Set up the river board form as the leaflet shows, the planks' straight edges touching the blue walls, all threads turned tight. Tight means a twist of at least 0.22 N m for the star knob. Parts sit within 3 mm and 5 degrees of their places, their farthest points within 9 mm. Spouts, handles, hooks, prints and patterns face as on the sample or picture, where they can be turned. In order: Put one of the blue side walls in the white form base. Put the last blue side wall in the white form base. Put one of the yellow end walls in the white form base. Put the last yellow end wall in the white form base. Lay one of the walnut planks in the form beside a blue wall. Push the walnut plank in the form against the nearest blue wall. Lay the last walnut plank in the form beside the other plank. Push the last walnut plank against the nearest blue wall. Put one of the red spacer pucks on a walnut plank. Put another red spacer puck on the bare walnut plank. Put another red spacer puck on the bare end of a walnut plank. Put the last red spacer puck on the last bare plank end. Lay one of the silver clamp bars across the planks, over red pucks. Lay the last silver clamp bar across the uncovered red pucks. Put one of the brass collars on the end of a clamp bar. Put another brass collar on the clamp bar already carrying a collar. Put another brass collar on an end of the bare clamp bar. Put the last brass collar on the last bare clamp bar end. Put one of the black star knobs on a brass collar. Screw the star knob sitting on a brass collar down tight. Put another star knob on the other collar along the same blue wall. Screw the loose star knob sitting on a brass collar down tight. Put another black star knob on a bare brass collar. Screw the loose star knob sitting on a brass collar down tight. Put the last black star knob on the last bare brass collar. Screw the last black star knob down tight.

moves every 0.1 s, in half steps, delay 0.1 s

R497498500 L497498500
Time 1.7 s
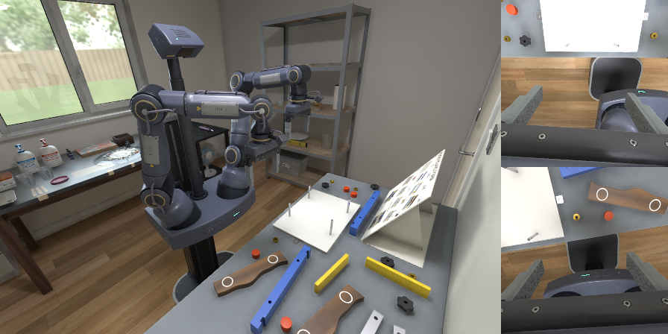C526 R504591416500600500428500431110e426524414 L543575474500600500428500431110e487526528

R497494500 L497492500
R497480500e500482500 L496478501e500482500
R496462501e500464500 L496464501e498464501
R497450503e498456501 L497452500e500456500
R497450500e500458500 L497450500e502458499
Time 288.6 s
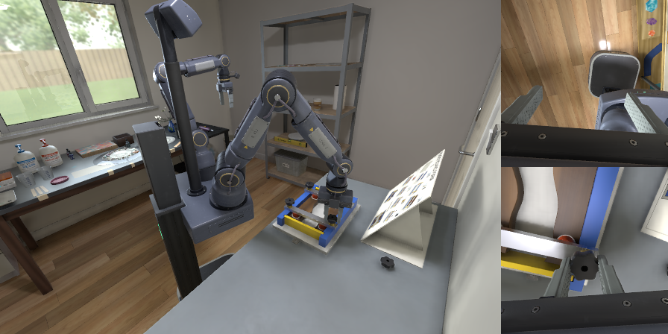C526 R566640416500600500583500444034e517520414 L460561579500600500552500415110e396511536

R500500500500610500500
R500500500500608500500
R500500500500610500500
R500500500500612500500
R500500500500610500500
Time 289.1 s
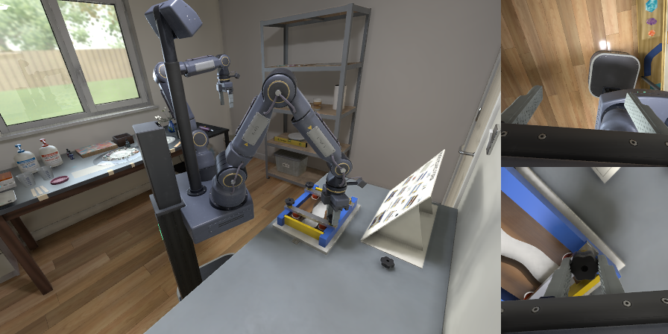C526 R566640416500600500493500400034e519519420 L460561579500600500552500415110e396511536

R500500500500608500500
R500500500500612500500e510500536
R500500500500610500500
R500500500500610500500
R499500498500608500500
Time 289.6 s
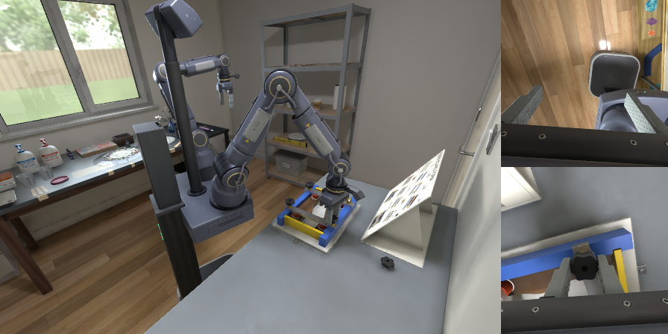C526 R566640416500600500411500455034e521519429 L460561579500600500552500415110e396511536

R499500498500612500500
R499500498500610500500
R499500498500610500500
R499500498500606500500
R499500498500598500500
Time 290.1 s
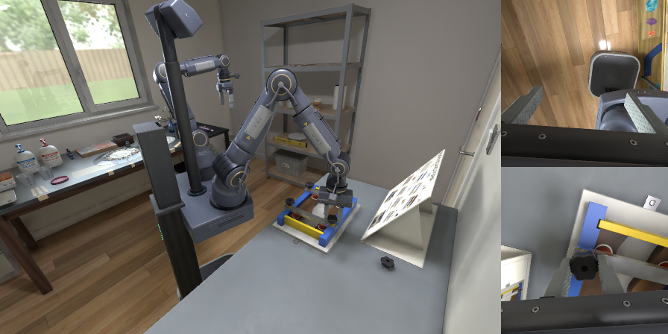C526 R566640416500600500416500554034e523521439 L460561579500600500552500415110e396511536

R499500498500570500500
R499500498500542500500
R499500498500520500500
hold
hold
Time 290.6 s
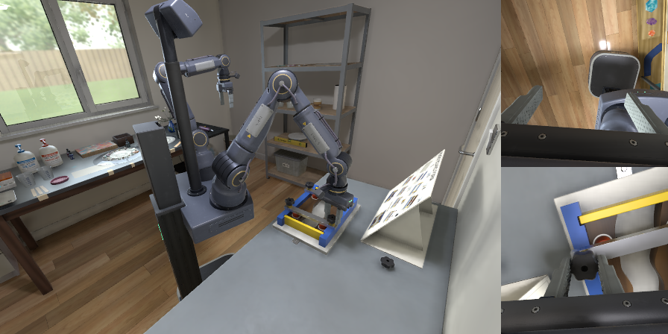C526 R566640416500600500439500579034e524522443 L460561579500600500552500415110e396511536

R499500498500504500516
hold
hold
hold
hold
hold
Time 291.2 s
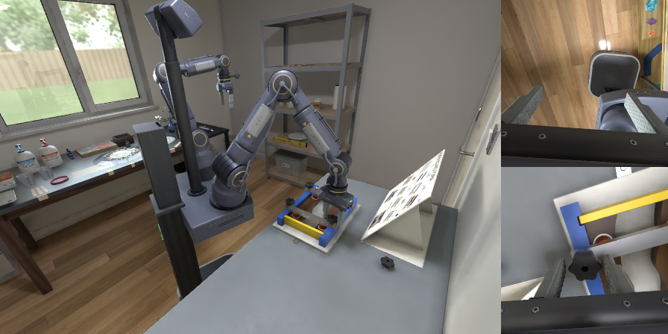C526 R566641416500600500440500580050e524522443 L461561579500600500552500415110e396511536

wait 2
R499482498500498500500
R500468497500492500500
R508462488500472497500
R517464480500450497508
R524476472502432499500
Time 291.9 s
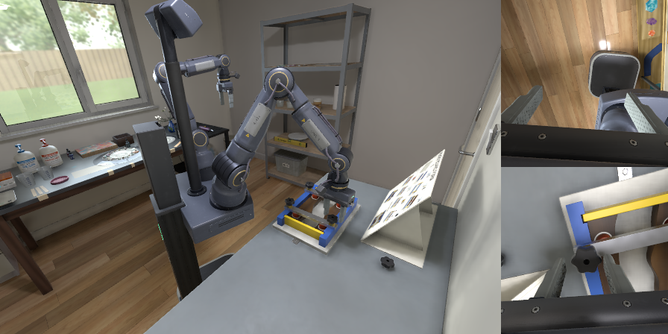C526 R568634414501600500429501570050e520519440 L460561579500600500552500415110e396511536

R530490470502422499500
R531496469500418497500
R531498469500416497500
R528498468500416497500
R528498468499418496500
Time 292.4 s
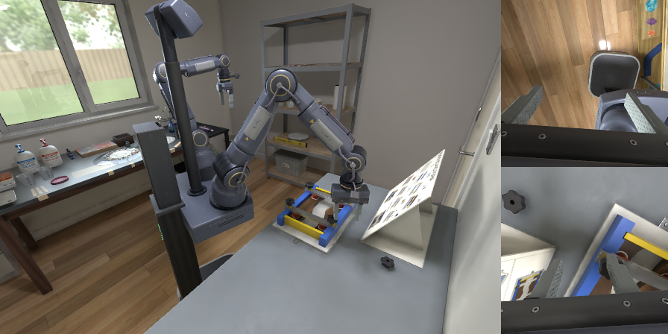C526 R576632406501600502400501502058e523521429 L461561579500600500552500415110e396511536

R530498470499418496500
R531498469499416496500
R530498470499416496500
R530498470499416496500
R528498468499416496500
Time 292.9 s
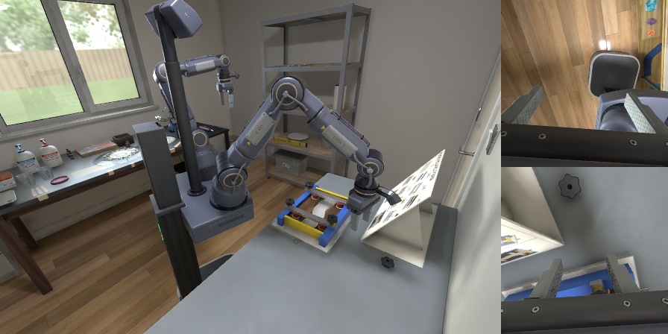C526 R585632398503600503428505431058e527525420 L461561579500600500552500415110e396511536

R528500468499416496500
R530500470498416494500
R531502469498416494500
R530506470498416494500
R530512470498418494500
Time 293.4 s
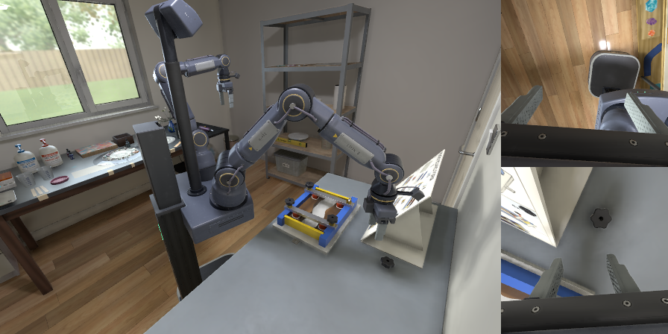C526 R594633389505600505499505400058e531532411 L461561579500600500552500415110e396511536

R530526470496416493500
R528540471496422493500
R522562476498438494500
R516578484497456497500
R506564492497476497500
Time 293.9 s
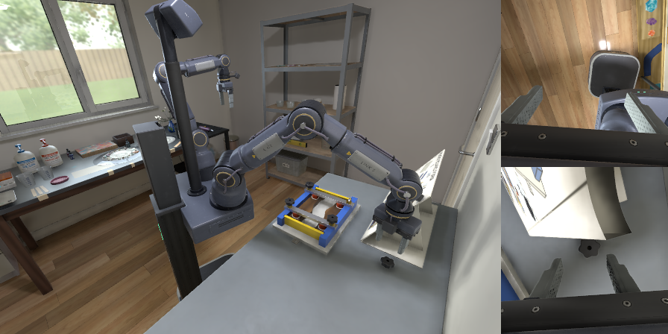C526 R602645382506600506562501422058e538545403 L461561579500600500552500415110e396511536

R500542497
R497516500
R497504503500500500500
hold
hold
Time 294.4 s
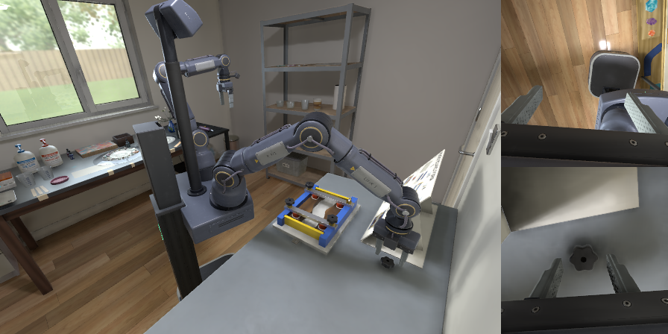C526 R602653382506600506568500427058e540548402 L461561579500600500552500415110e396511536

R497510500
R497522500
R497526500
R497522500500502497460
R497514500502502499460
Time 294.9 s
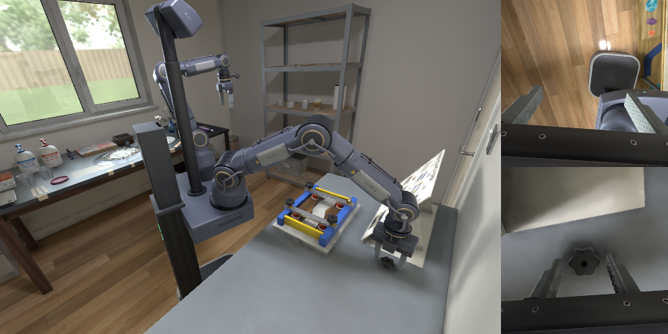C526 R602658382506600506568500427058e542551401 L461561579500600500552500415110e396511536

R497506500500500500460
hold
R498500501500500500460
R497498500500500500490
R497498500500500500490
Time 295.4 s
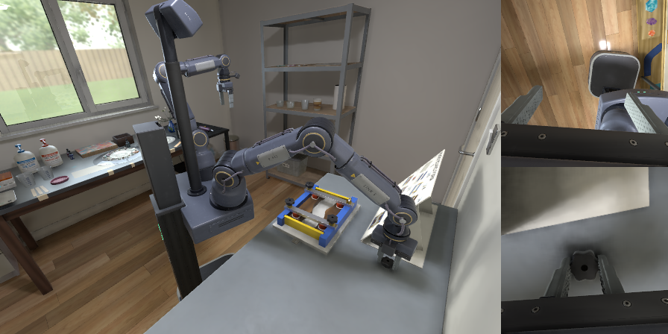C526 R602660382506600506568500426034e542552401 L461561579500600500552500415110e396511536

R497498500500500500490
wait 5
R496484501
R494466502499498498500
R493438504499492498500
R488416510500488500500
R482398515498480501500
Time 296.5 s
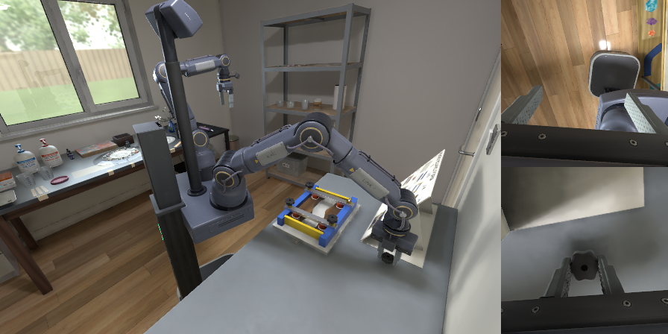C526 R601650382507600506570499429034e537543402 L461561579500600500552500415110e396511536

R475394523498472501500
R467410538498456501500
R463430555497440503500
R467460567497432503500
R475480576497426503500
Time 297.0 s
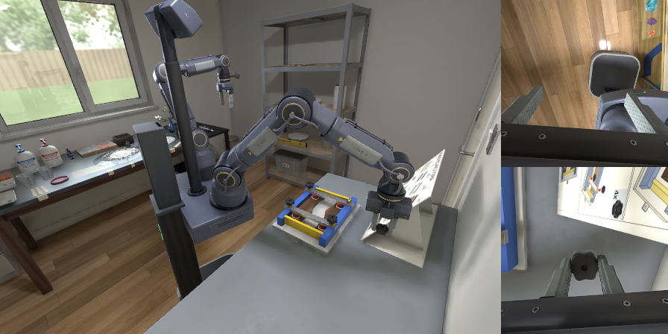C526 R594627393503600505593499462034e525529406 L460561579500600500552500415110e396511536

R483494582497424503500
R490502581498426501500
R496504585501426502500
R497504589501422502500
R499504589501422502500
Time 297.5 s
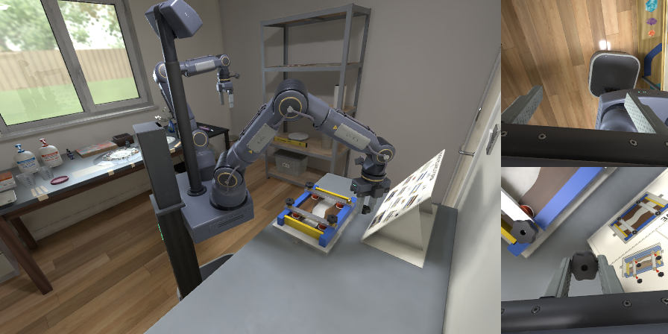C526 R591627415498600504594500533034e526527410 L461561579500600500552500415110e396511536

R504504588501424502500
R507504589503426503500e529516528
R508506587503428503500
R510516578504434502500
R509522566504444502500
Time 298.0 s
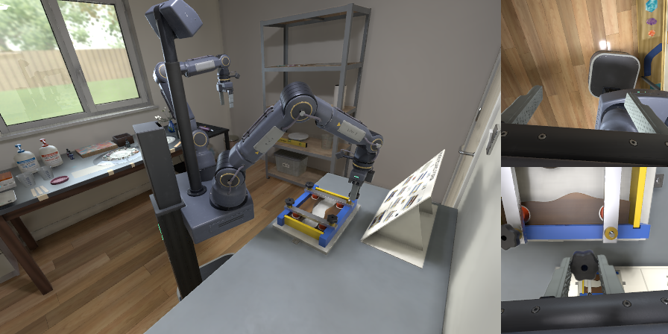C526 R593629440493600503549501587034e533532417 L461561579500600500552500415110e396511536

R506522542503464500500
R502520521503482500500
R499518508502492499500
R498514501
R498506501500500500500
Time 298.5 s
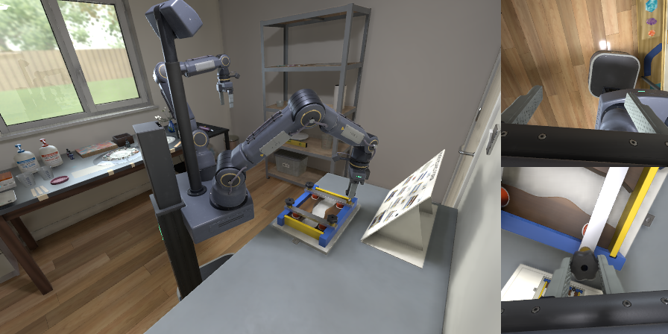C526 R594635448492600502526500596034e538536419 L460561579500600500552500415110e395511536

hold
hold
hold
R499504498
R497508497
R496508498
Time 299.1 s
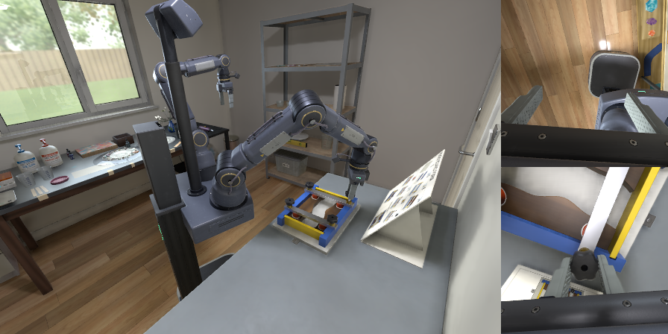C526 R594636448491600503527500596034e538537419 L460561579500600500552500415110e396511536

R497508500
R498512501
R499516498
R499510498
hold
